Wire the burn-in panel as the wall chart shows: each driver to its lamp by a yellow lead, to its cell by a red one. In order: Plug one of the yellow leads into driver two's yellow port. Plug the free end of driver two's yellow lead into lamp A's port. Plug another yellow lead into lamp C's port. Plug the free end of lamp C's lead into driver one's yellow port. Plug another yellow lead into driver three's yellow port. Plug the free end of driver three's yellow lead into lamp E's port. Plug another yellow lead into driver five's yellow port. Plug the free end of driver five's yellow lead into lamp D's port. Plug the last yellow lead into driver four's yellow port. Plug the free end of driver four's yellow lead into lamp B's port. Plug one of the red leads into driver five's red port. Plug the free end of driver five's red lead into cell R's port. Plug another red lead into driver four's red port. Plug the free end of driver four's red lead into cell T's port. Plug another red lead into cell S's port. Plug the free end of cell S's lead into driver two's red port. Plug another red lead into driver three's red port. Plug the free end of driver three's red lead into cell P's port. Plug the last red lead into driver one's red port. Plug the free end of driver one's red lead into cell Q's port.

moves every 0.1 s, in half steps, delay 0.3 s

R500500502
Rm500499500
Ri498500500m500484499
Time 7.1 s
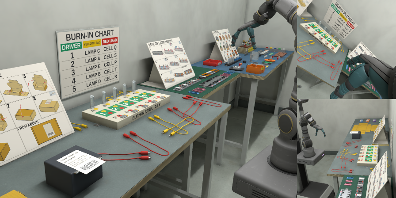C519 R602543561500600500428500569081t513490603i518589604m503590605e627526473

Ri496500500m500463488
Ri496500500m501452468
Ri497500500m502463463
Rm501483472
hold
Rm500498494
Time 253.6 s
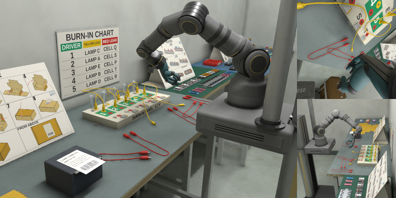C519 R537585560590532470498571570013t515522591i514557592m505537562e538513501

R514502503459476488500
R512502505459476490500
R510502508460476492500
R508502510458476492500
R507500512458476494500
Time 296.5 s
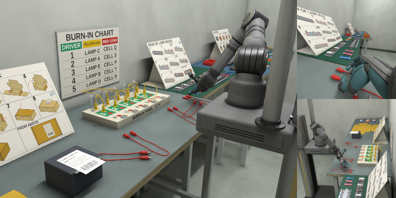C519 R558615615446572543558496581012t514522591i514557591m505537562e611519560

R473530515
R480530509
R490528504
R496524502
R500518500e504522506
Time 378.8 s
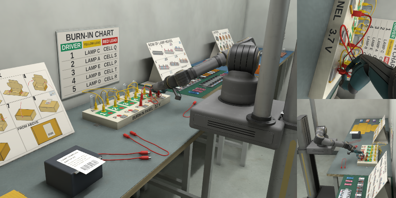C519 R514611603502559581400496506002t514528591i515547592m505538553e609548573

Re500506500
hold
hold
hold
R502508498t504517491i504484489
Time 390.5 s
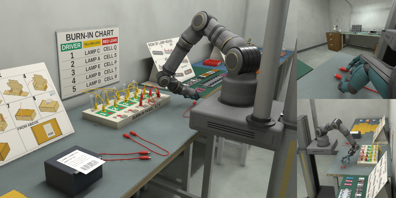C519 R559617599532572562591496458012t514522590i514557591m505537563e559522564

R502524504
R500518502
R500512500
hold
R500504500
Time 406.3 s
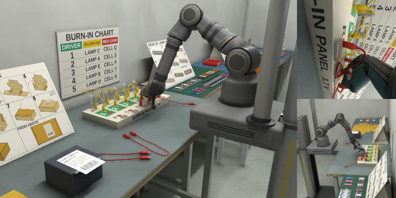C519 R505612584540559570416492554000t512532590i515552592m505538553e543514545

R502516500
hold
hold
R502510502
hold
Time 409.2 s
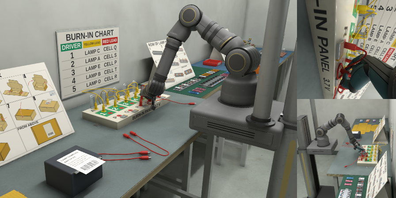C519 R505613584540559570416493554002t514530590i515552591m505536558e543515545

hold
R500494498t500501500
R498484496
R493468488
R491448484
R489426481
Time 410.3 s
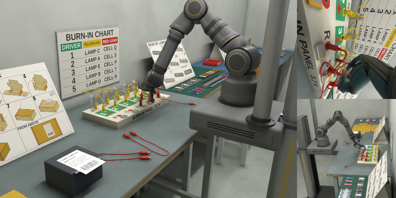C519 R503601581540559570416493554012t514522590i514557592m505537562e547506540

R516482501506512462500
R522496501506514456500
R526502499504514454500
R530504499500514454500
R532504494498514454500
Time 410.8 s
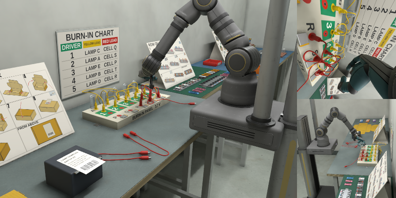C519 R505587580551550569418504558012t514522590i514557592m505537562e552499535

R534504492494514454500e483522513
R536504490492514454500
R537504488490514454500
R539504486488514457500
R541502484484514457500
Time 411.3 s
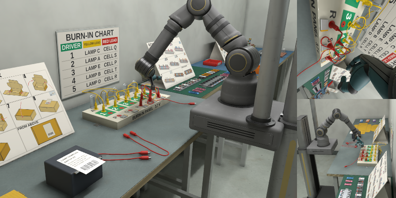C519 R512587579572529563430530565012t514522590i514557592m505537562e547504536

R541502484480514457500
R541502486478514459500
R541504486476514459500
R543504486474514461500
R543502484472512463500
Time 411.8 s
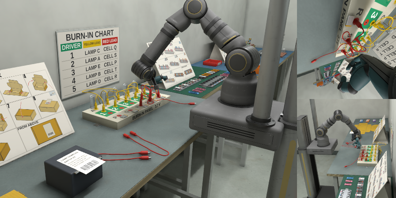C519 R520587575584509554452557567012t514522590i514557592m505537562e545507538

R541500486470512465500
R539502486468512466500e505510522
R539502488466512468500e507512526
R538502490464512470500
R536500492463512472500
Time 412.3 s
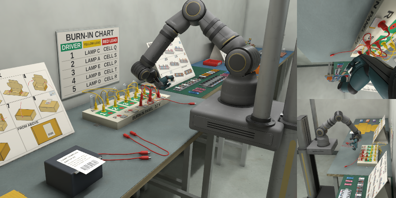C519 R530587572589493545477579557012t514522590i514557592m505537562e545509541

R534500496461512474500
R532500498459510476500
R530500501457510480500
R526500503457508482500
R524500505455508484500
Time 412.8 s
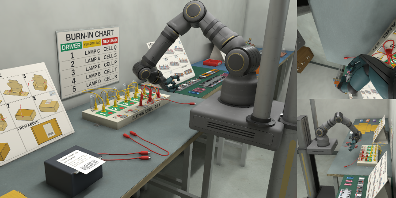C519 R538588569590484541501594534012t514522590i514557592m505537562e546511546

R522500509455508486500
R521498511453508488500
R517498515453506490500
R515498519454504492500
R513498521454504496500
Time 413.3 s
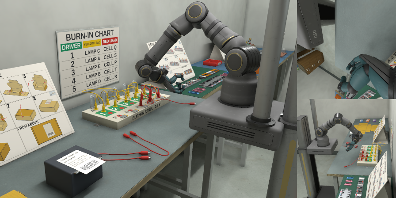C519 R543588570590485541516599502012t514522590i514557592m505537562e550512550

R511496523452504498500
R507496526452504500500e525516529
R505496528452502502500
R506498532452502504500
R504496532452500508500
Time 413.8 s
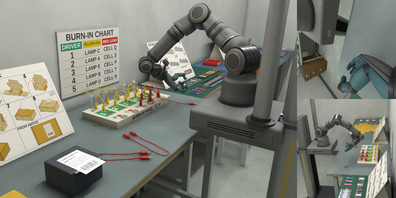C519 R547588574591495541520592467012t514522590i514557592m505537562e554514555

R504496534452500510500
R502494534455500512500
R502496536455498514500e513512515
R502496536455498516500e511510511
R502496536457496518500
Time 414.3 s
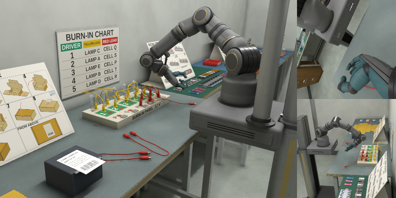C519 R548588580591513538516575436012t514522590i514557592m505537562e559517561

R502496536457496520500
R504496534459494522500
R506496534459494524500e511510511
R506500532461494526500e512508509
R508514532461494528500
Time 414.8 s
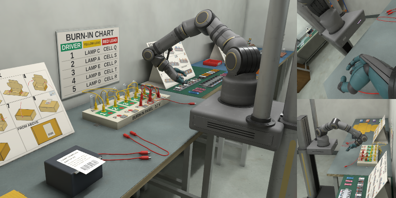C519 R548587587588536532509551415012t514522590i514557592m505537562e562520564

R509532530463492530500
R511556525466492532500
R509576522466490534500
R509588516468490534500
R507588514470490534500
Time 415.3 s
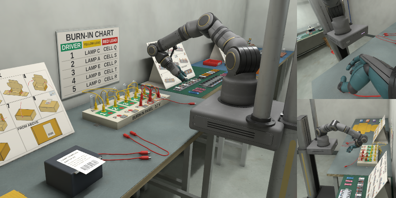C519 R549590594577561521506525403012t514522590i514557592m505537562e565524568

R504578508477492529500
R502566504483494523500
R500550502491496514500
R500534500
R500518500
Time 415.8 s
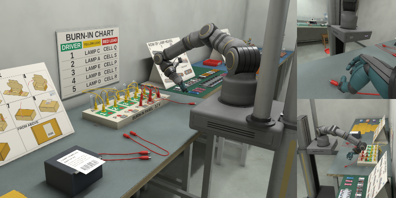C519 R550608597559581508509503400012t514522590i514557592m505537562e569535573

hold
R500502500
hold
hold
R502500502
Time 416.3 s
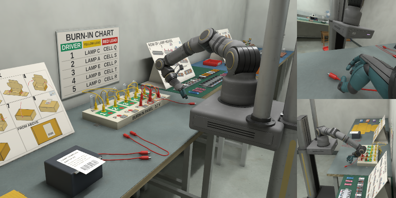C519 R550616597553584506511500401012t514522590i514557592m505537562e569540574

R514506503
R528514505500500498500
R538522506
R538528506
R528530505
R518530503
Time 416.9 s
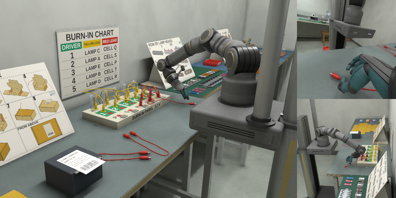C519 R553617597554584506511500401012t514522590i514557592m505537562e570540574

R508526502500500498500
R504524500
R500518500
R500514500
hold
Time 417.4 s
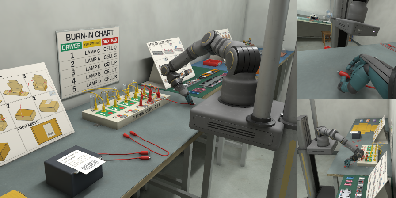C519 R558623598554584506511500401012t514522590i514557592m505537562e572543575

hold
hold
hold
R500498500t500502500i500497500
R500496500t500504500i500495500
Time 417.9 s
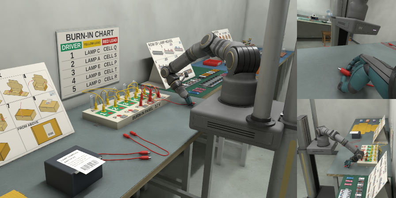C519 R558626598555584506511500401012t514522590i514557592m505537562e571545575

hold
R500496500t500503500i500495500
Rt500502500i500495500
Rt500502500i500495500
Rt500502500
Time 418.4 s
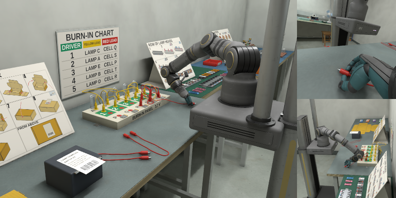C519 R558625598555584506511500401007t514526590i515552592m505537562e571544575

Rt501505497i502494496m500500499
Rt502512492i503487491m500500497
Rt502518489i504483487
R500496500m500500497
R500490500t502515492i503485491m500500497
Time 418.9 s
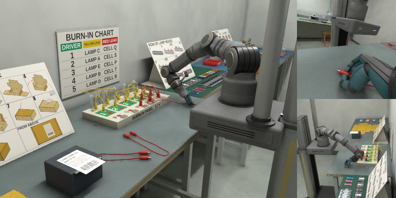C519 R558625598555584506511500401003t515528590i516548592m506537562e571544575

R500480500t501511495i502488494
R500470500t501508496i502491495m500500497
R500462500
R500458500m500500497
R500460500
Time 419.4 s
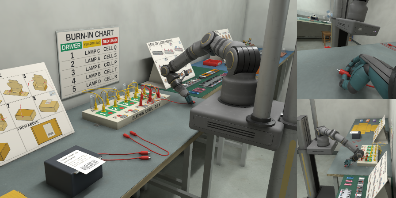C519 R558623598555584506511500401002t515528590i517548592m506537557e572543575

R500466500e512482499
R500478500m500501498
R500486500
R500492500
hold
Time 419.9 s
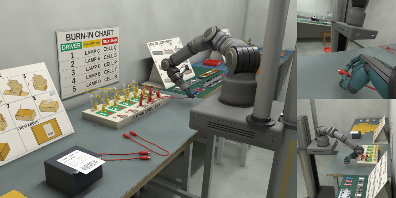C519 R558615598554584506511500401002t515528590i517548592m506537554e573537574

hold
hold
R498488500500504504500
R496472498498508508500t501507497i500492496
R488444495499516516500i500493496
R480422491499524524500t502506497
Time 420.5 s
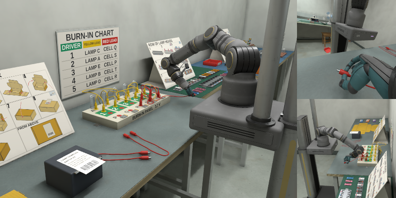C519 R558614598555584506511500401003t515528590i517548592m506538553e574537574

R465404486499530530500
R453398480500534532500t502507497
R441406473502534532500t501509496i502491495
R432420469504534532500t501510495i502490494
R426446468504534532500t501511495i502489494
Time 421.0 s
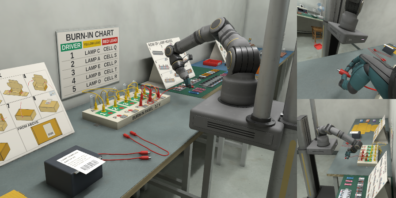C519 R553600596541591498496500400003t515527590i515548592m506538553e580528573

R424470466506534534500t501512494i502488492
R424488466506534534500t501513494
R424494466508534534500
R426498466510534532500
R424500464512534531500e531478482
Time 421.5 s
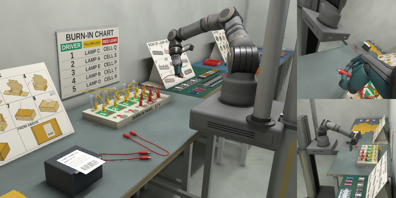C519 R537587590518598494472500404003t515528590i516547592m506538553e587517568

R424500464514534531500e531478482
R424500464516534531500
R424500464517534529500
R424500462517534529500
R424500462519532529500
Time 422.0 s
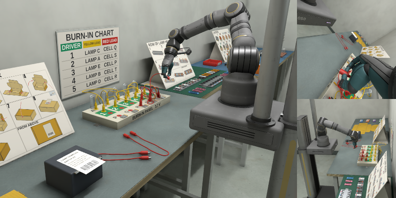C519 R521587582494600501449498414002t515528590i516547592m506538553e592511564

R424500462519532529500
R424500462521532527500
R422502462521534525500
R420502462523534525500
R420502462525534523500
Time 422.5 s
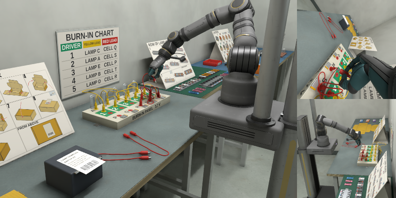C519 R504587574476595518430496428002t515528590i516547592m506538553e595506560

R420502460527532523500
R420502460527532521500
R420506460529532521500
R422512462529532519500
R432528465531532517500e388510467
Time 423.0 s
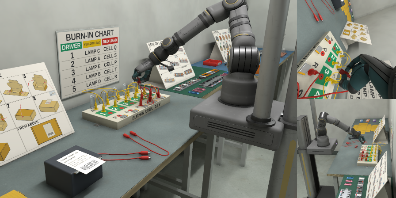C519 R487587567469586541416495447002t515528590i516547592m506538553e587502556

R443548473531532515500
R459568480531532513500
R473580485531530511500
R487578489524524509500
R496566494518518505500
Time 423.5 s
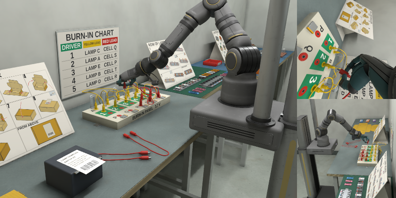C519 R472592561471571565406493466002t515528590i516547592m506538553e565501549

R500546498
R500530500t502508496i502492495
Rt501505498i501495498
R500506500502500500500i500495497
hold
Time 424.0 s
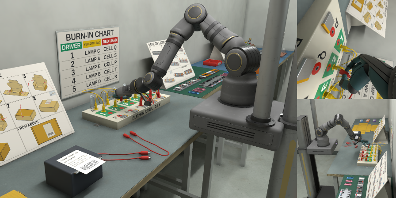C519 R470606559479559578403492479002t515528590i516547591m506538553e548514551

hold
hold
R500504502500500498500t501506497i501494497
R500508504500500494500
R500512504502500494500t501508497i502493497
R500514504502500494500e496512506
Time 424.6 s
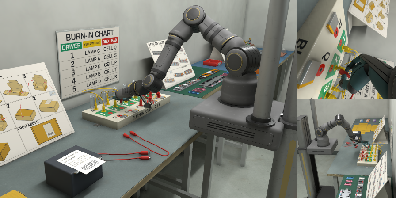C519 R470607559479558578402492479003t515528591i515547591m506538553e547516551

R502516502i501492496e496514508
R502516502
R500514502t501508496
R500510502
R502510498t501509495i502491495
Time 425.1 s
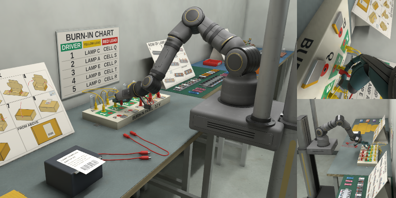C519 R470609560481558579402496479003t516528591i517547592m506538553e546518552

R502510496t502510495i502490494
R502510494t502512494i502489493
R502510492t502513493i502488492
Rt503514493i502487491
R504508496i501486491
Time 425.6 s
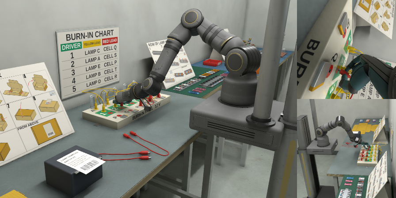C519 R470611560481558579402496479003t515528590i516547592m506538553e545519552

hold
hold
R502508496t504516492i503485490
R504510494t505519489i504482487
R504512494t505520488i504481486
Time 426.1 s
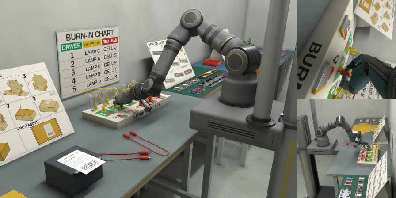C519 R470612559481558579402496479002t513528590i515548592m506538553e545520552

R504512494
R504514496i505480485
hold
Rt506520488
R502512500
